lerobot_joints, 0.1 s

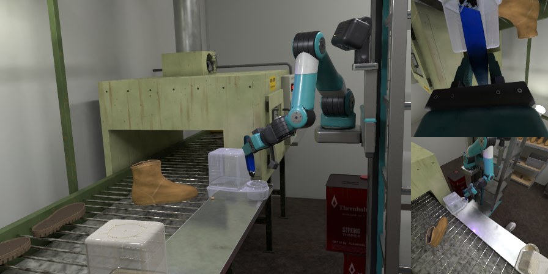R joints -72 47 127 60 17 -90, 535 120 213, 72 -48 -50, 53 85 -4, 33. Torso joints 739. Camera 197 1555 523, 33 -93 -17, -94 -33 -5
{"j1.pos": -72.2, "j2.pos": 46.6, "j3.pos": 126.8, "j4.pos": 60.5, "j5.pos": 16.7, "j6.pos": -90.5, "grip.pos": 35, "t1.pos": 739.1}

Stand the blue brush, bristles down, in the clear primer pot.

{"j1.pos": -72.6, "j2.pos": 50.2, "j3.pos": 126.5, "j4.pos": 62.3, "j5.pos": 15.4, "j6.pos": -96.9, "grip.pos": 25, "t1.pos": 739.1}
